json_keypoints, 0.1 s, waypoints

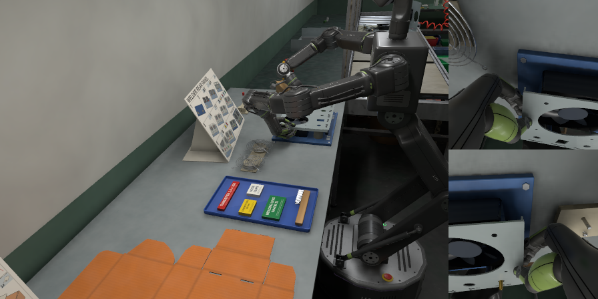R 343 -205 61, -83 54 -17, -7 -39 -92, 1, tips 15 38 123, 25 49 124, 7 59 125, -10 43 56, -22 41 51. L 381 103 62, -81 -55 -22, 6 -44 90, 3, tips 13 -38 123, 22 -51 124, 5 -60 125, -10 -43 56, -22 -42 51. Base. Camera 155 1448 690, 33 -82 -47, -94 -34 -7
{"right": {"points": [441.6, -269.8, 81.7, 343.3, -200.9, 71.3, 341.8, -209.4, 51.6], "thumb": [15.2, 37.9, 122.8], "index": [25.4, 49.2, 123.5], "middle": [6.7, 59.4, 125.1], "ring": [-10.0, 43.2, 55.8], "little": [-21.8, 41.4, 50.7]}, "left": {"points": [477.5, 168.5, 88.1, 381.3, 97.6, 72.2, 380.0, 107.7, 51.7], "thumb": [13.5, -37.9, 122.9], "index": [22.1, -51.4, 124.4], "middle": [5.4, -60.0, 124.6], "ring": [-10.0, -42.6, 56.0], "little": [-21.8, -41.7, 50.7]}, "base": [0.0, 0.0, 0.000]}

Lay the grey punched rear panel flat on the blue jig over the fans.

{"right": {"points": [441.9, -270.0, 77.4, 343.9, -200.9, 66.3, 342.4, -208.9, 48.0], "thumb": [28.0, 76.9, 98.8], "index": [19.3, 34.5, 115.3], "middle": [3.9, 30.4, 105.1], "ring": [-10.1, 43.5, 55.6], "little": [-20.9, 40.0, 52.0]}, "left": {"points": [476.2, 169.5, 84.4, 380.6, 98.5, 66.2, 379.5, 107.4, 48.4], "thumb": [27.4, -77.9, 97.9], "index": [19.5, -35.8, 116.9], "middle": [4.4, -34.1, 107.6], "ring": [-10.1, -42.8, 55.8], "little": [-21.4, -41.7, 50.6]}, "base": [-0.1, 0.1, 0.000]}
